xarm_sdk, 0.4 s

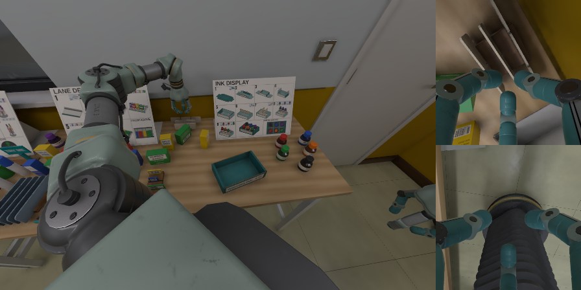R 483 -252 989, 0 0 -100, -90 -44 0, 40, tips 0 -28 147, 24 14 146, -24 14 147. L 489 626 956, 10 9 -99, 73 67 14, 15, tips 0 16 147, 14 -8 147, -13 -8 146. Base. Head 39 47. Camera 87 52 1408, 52 43 -73, 64 -77 0
right.set_servo_cartesian([482.9, -251.6, 989.4, -179.9, 0.0, -63.7])
right.set_gripper_position(237)
right.move_thumb(0.0, -27.9, 146.9)
right.move_index(24.0, 14.0, 146.5)
right.move_middle(-24.0, 13.9, 146.5)
left.set_servo_cartesian([488.6, 625.8, 956.3, 172.0, 0.0, 132.9])
left.set_gripper_position(92)
left.move_thumb(0.0, 15.6, 146.8)
left.move_index(13.7, -7.8, 146.7)
left.move_middle(-13.5, -8.2, 146.2)
base.move(0.0, 0.0, 0.0)
head.move(39.5, 47.1)

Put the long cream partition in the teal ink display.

right.set_servo_cartesian([482.8, -251.4, 989.5, -179.9, 0.1, -63.7])
right.set_gripper_position(238)
right.move_thumb(0.0, -28.1, 147.0)
right.move_index(24.3, 14.3, 146.6)
right.move_middle(-24.3, 14.2, 146.6)
left.set_servo_cartesian([500.0, 639.5, 923.5, 172.0, 0.0, 132.9])
left.set_gripper_position(93)
left.move_thumb(0.0, 15.8, 146.9)
left.move_index(13.4, -8.3, 146.6)
left.move_middle(-13.7, -8.4, 146.4)
head.move(39.4, 47.0)
